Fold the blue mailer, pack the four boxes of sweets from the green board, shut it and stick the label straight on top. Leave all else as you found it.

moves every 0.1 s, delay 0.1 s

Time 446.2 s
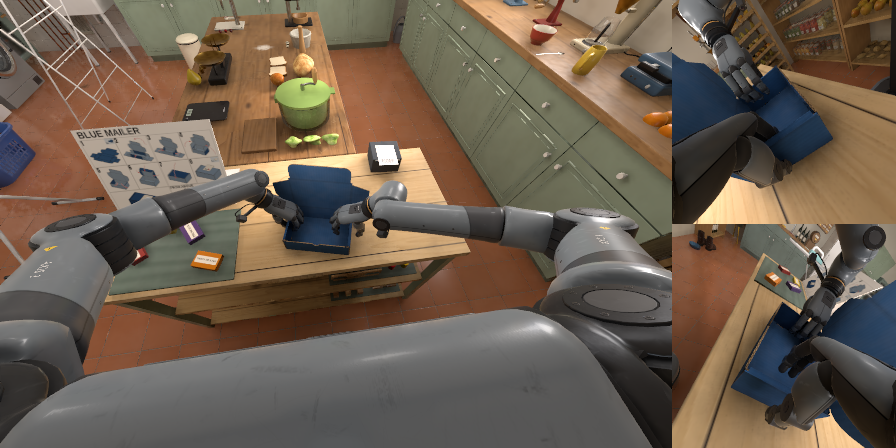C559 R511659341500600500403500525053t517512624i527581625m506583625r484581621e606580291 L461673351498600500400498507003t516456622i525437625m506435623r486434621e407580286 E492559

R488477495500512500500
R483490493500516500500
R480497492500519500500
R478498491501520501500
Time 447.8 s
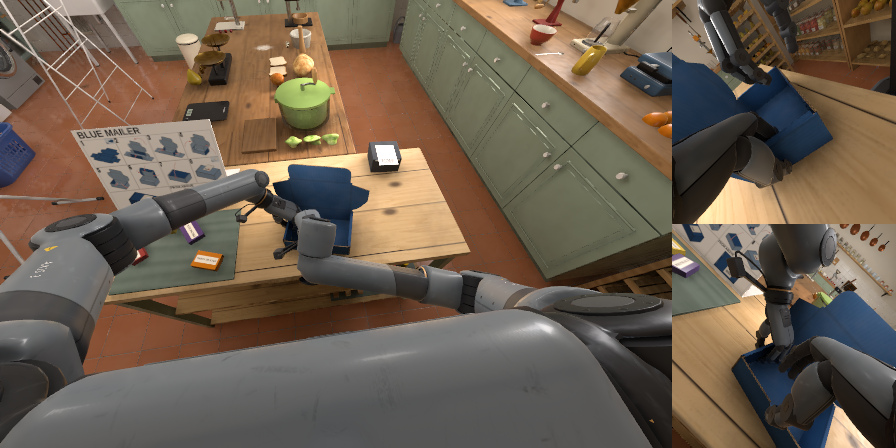C559 R478648328500600504477496597052t517512624i527581625m506582625r484581621e568615276 L461673350498600500400498507003t516456622i525437624m506435623r486434620e407580286 E492559

R478499492501519500500
R479500493501518500500
R481505496501514500500
R482511501501509500500
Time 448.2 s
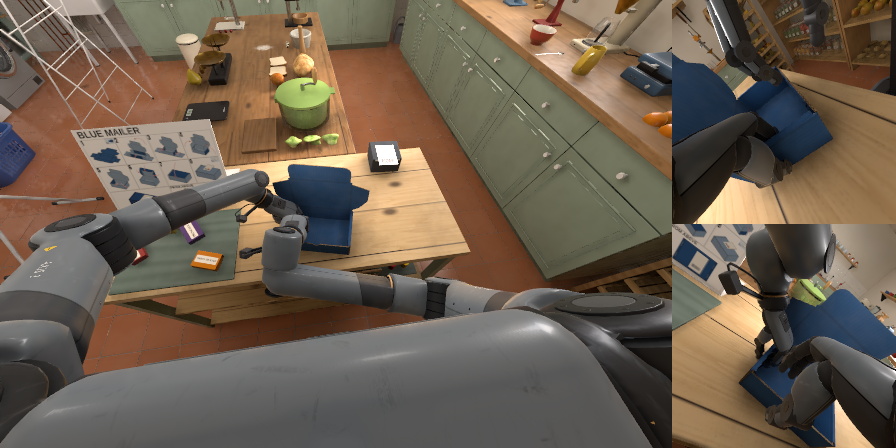C559 R469648325500600505505495600052t517512624i527581625m506582625r484581621e552617273 L461673350498600500400498507003t516456622i525437624m506435623r486434620e407580286 E492559

R485517506500504500500
R488520508
R493514506 Lt507469481
hold
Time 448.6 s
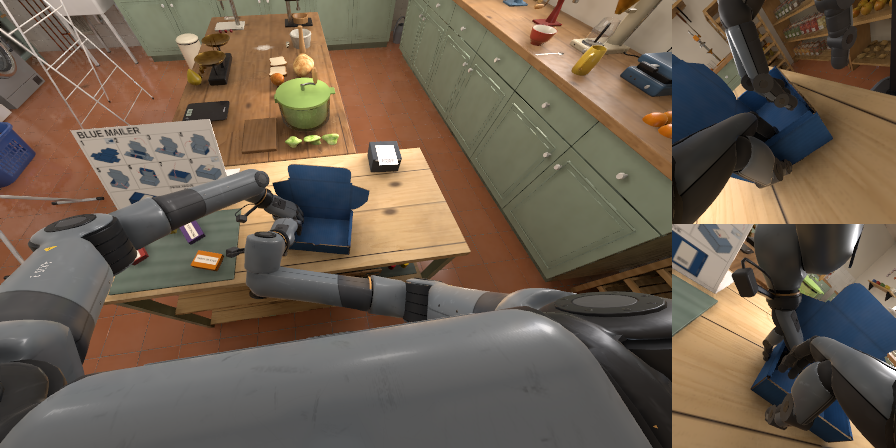C559 R462655327501600505511495599052t517512624i527581625m506582625r484581621e546616274 L461673350498600500400498507003t516456622i525437624m506435623r486434620e407580286 E492559

hold
hold
hold
hold
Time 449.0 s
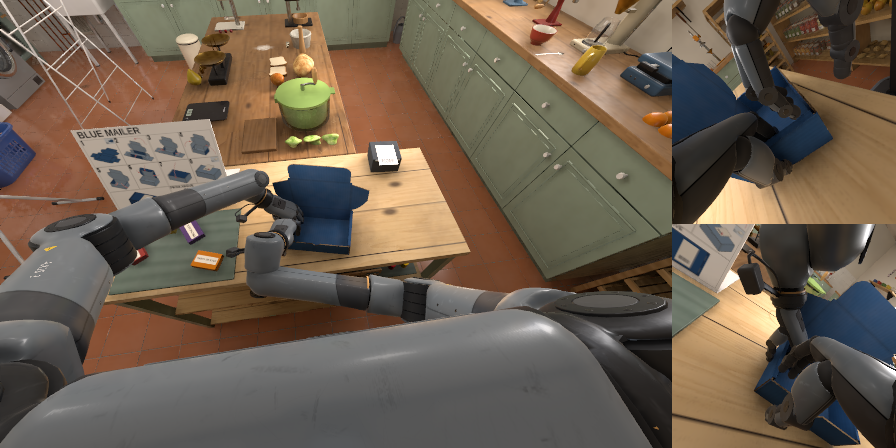C559 R462656327500600505510495599052t517512624i527581625m506582625r484581621e546616274 L461673350498600500400498507003t517456622i525437624m506436623r486434620e407580286 E492559

R500499499
hold
hold
R500500499
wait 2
R499503501 Lt506475487i498519493m500507498
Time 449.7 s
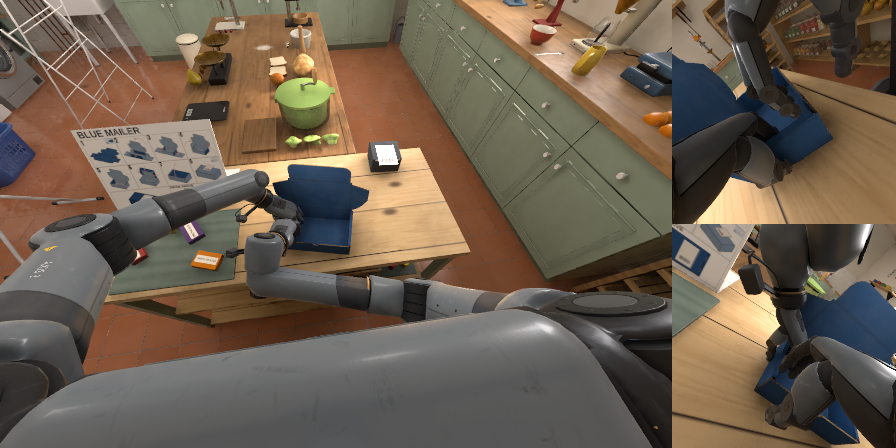C559 R462655327500600505510495599052t517512624i527581625m506582625r484581621e546617273 L461673350498600500400498507003t517456622i525437624m506435623r486434620e407580286 E492559

R498506501 Lt505481491i499516494m500505498r500503499
R499508501 Lt504485494i499513496m500504499
R500508500 Lt503487495i499512496m500503499r500502499
R500511499i500501500 Lt503489496i499510497m500502499
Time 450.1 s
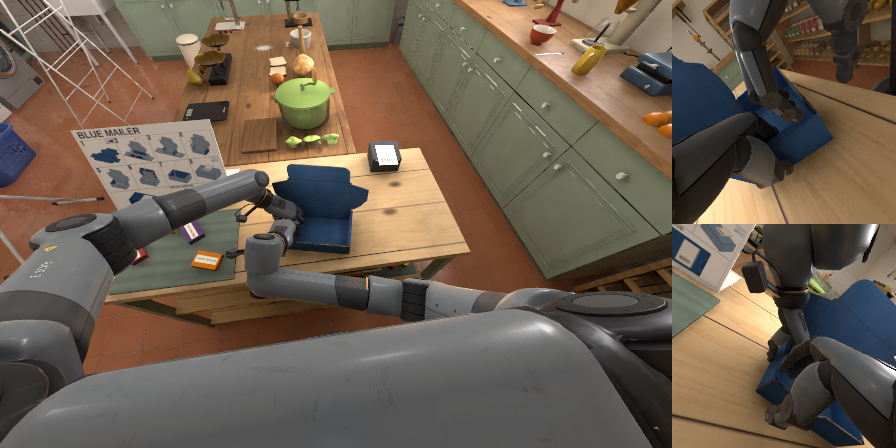C558 R461657328500600506510494599052t517512624i527580625m506582625r484581621e546617274 L461673351498600500400498507004t517458622i525438624m506436623r486435620e407580287 E492559

R501513500 Lt503490496i499509497r500501500
R501513500e501499502 Lt503491496i499508497m500501499
L499501500
Lt502491497i500507498m500501500
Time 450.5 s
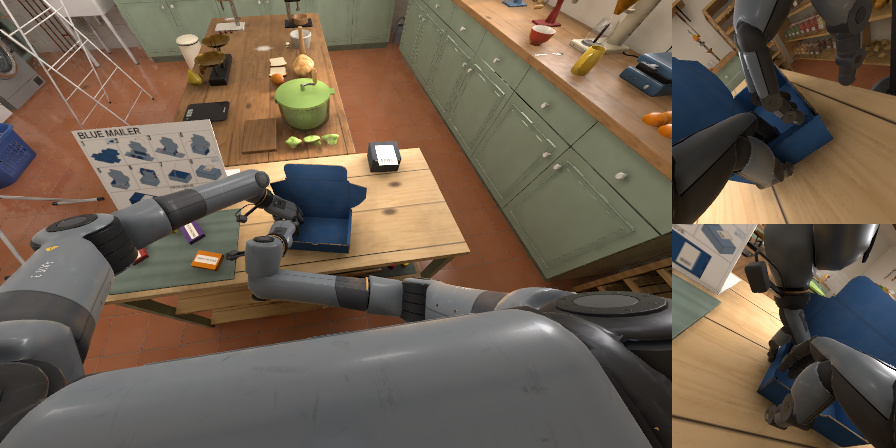C558 R461658328499600508510492599052t517512624i527581624m506582625r484581621e546616274 L461673351498600500400498507005t517458622i525437624m506435623r486435620e407580287 E492559

R502511500 L499500500
Ri500501501 Lt502492498
R502512500
R503513500
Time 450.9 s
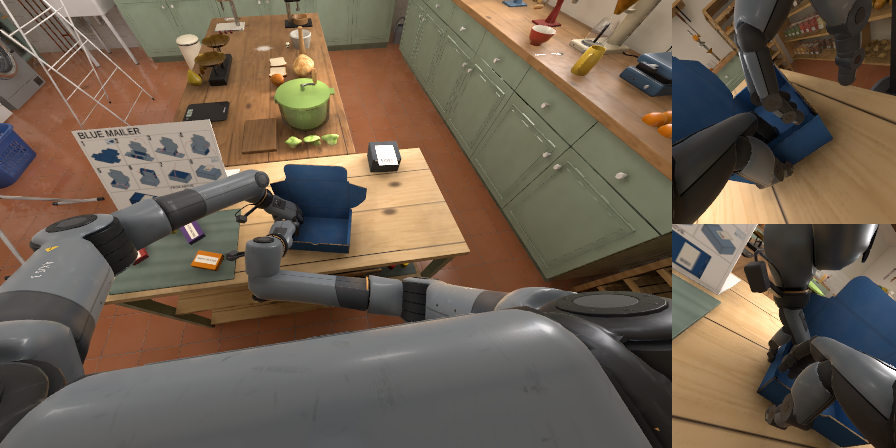C558 R461658328499600508510492599052t517512624i527581624m506582625r484581621e546616274 L461673351498600500400498507006t517458623i525437625m506435624r486435621e407580287 E492559

R503514500
R503514501 L500501501
hold
hold
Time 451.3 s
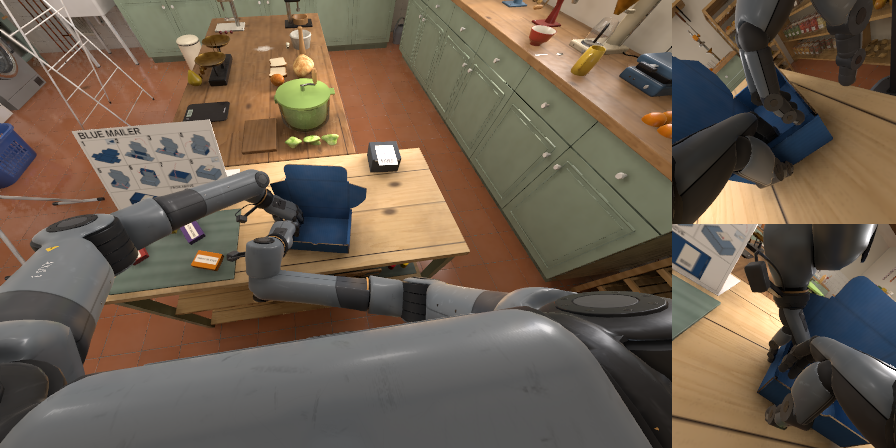C558 R461658328499600509510491599052t517512624i527581624m506582625r484581621e546616275 L461673351498600500400498507006t517458623i525437625m506435624r486435621e407580287 E492559

Lt501496499i500504499m500501500r500501500
L500500501t500499500i500500501m500499500r500499500
Lt500501500i500499500
Lt500501500i500498500m500498500r500498500
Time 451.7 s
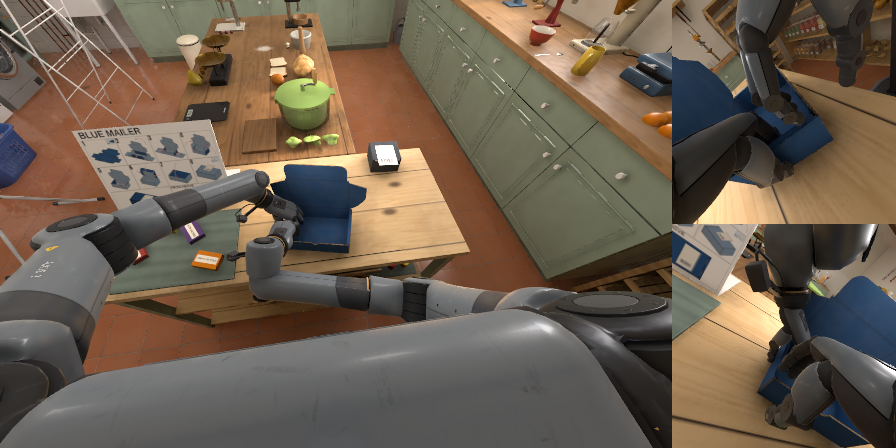C558 R461658328499600509510491599052t517512624i527581624m506582625r484581621e546616275 L461673351498600500400498507008t516460623i525436625m506434624r486434621e407580287 E492559

Lt501502499i500498499m500497500r500497500
Lt501502500i500497500m500497500r500497500
Lt500514500i501492500m500491500r499492500
Lt500520501i501487500m500486501r499487500
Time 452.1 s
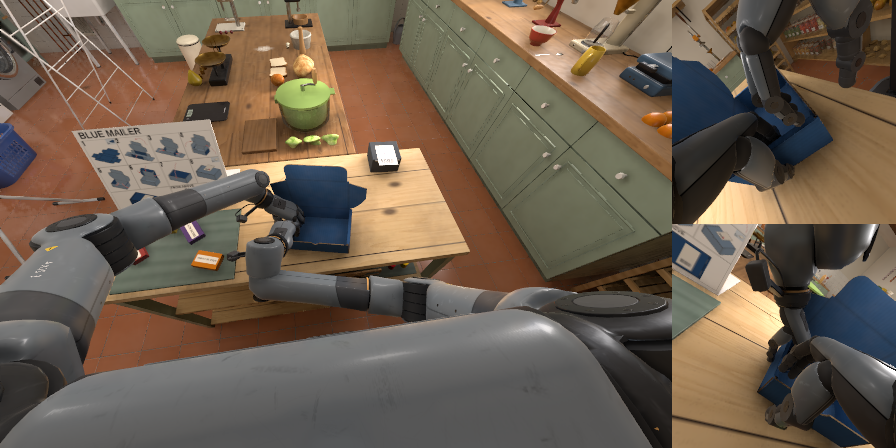C558 R461658328499600509510492599052t517512624i527581624m506582625r484581621e546616275 L461673351498600500400498507018t517465623i525432625m506429624r485429621e407580287 E492559

Ri500500502 Lt500522500i501485500m500483501r499486501
Li501491500m500490500r499490500
Li500497500m500497500r500496500
Lt500503500m500502500r500501500
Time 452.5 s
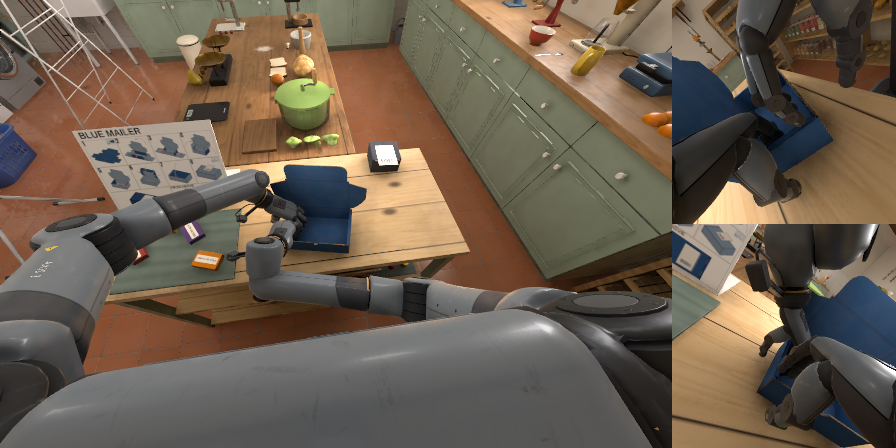C558 R461658328499600509510491599052t517512624i527581626m506582625r484581621e546617275 L461673351498600500400498507053t517486623i527419625m506415625r484415621e407580287 E492559

Ri500501500 Lm500504500r500503500
L500500502500500498500r500503500
L500493502e496494501
Ri500501500 L500483502499500500500m500501500
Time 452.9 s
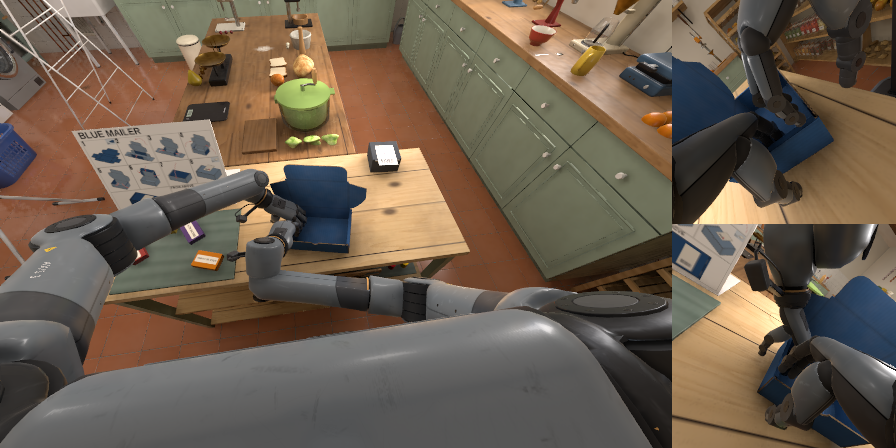C558 R461658328499600509510492599052t517512624i527581625m506582625r484581621e546617275 L461670351499600500400499507052t517487623i527419625m506418624r484418621e406579287 E492559

L500476503499500503500
Ri500501500 L500475503500500504500
R503513501 L500474502500500504500
Ri500501500 L500475502500500504500
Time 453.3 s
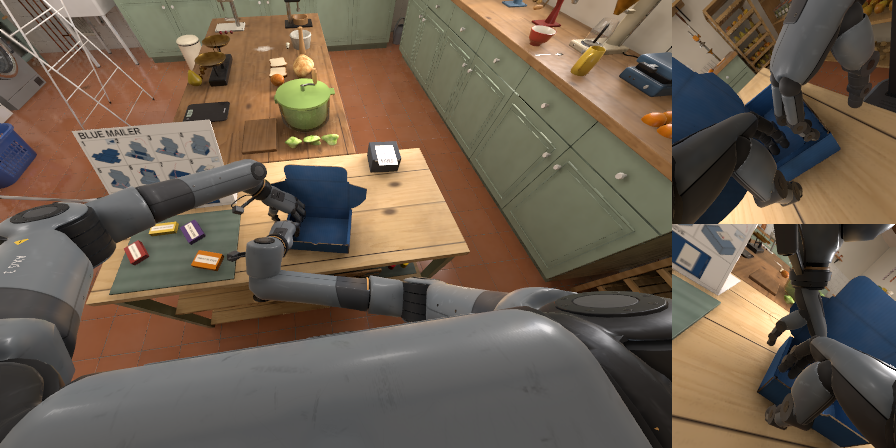C558 R461658328499600508510492599052t517512624i527581624m506582625r484581621e546617275 L461659351493600501400493507052t517487623i527419625m506419624r484418621e402571288 E492559

L494479502500500506500
L485485502500500511500e495479504
L484495501500500511500
L489504500500500506500
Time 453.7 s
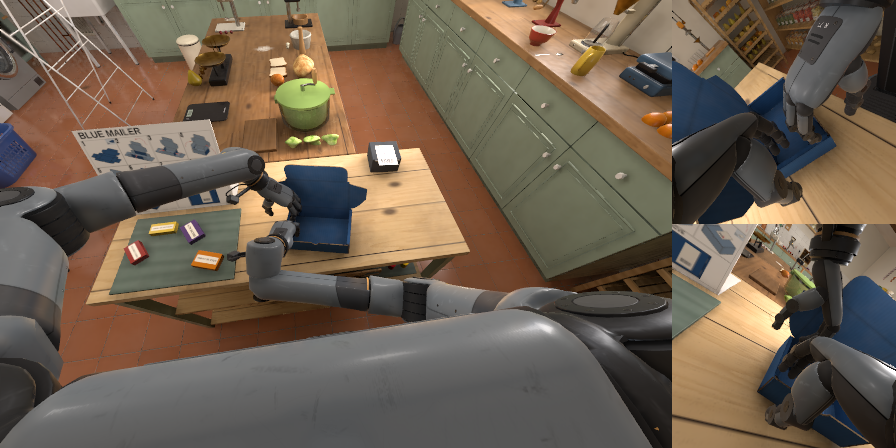C558 R461658328499600508510492599053t517512624i527581624m506582625r484581621e546617275 L456653351481598502402481506052t517487623i527419625m506419624r484418621e399564288 E492559

Ri500500501 L495510500
L497510501
L499509502
L499508502
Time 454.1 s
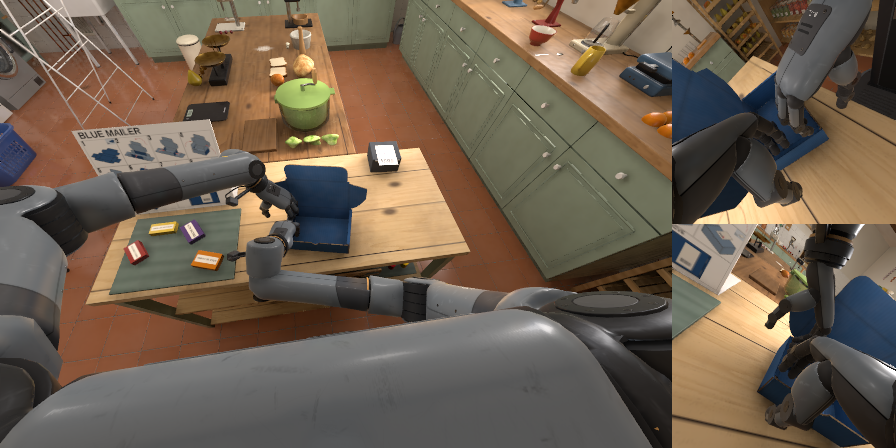C558 R461658328499600508510492599053t517512624i527581624m506582625r484581621e546617275 L455657351480598502402479507052t517487623i527419625m506419624r484418621e400565288 E492559

L499508502
L498510501500500501500
L497511501
Ri500499501 L497510502499500501500m500497502
